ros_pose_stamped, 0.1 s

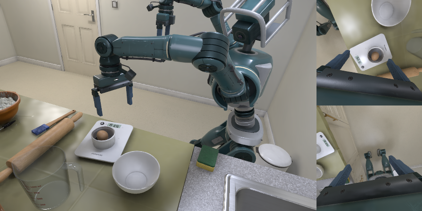R 414 43 1244, 0 0 -100, 0 -100 0, 110. L 442 461 1097, -9 4 -100, 49 87 -1, 110. Camera 134 966 1473, 24 -81 -53, -94 -33 7
right_pose: {position: {x: 0.4139, y: 0.0430, z: 1.2438}, orientation: {x: -1.000, y: 0.000, z: 0.000, w: 0.001}}
right_gripper: {position: 0.1100}
left_pose: {position: {x: 0.4419, y: 0.4615, z: 1.0966}, orientation: {x: -0.252, y: -0.967, z: -0.007, w: 0.047}}
left_gripper: {position: 0.1097}

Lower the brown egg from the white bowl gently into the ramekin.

finished: true
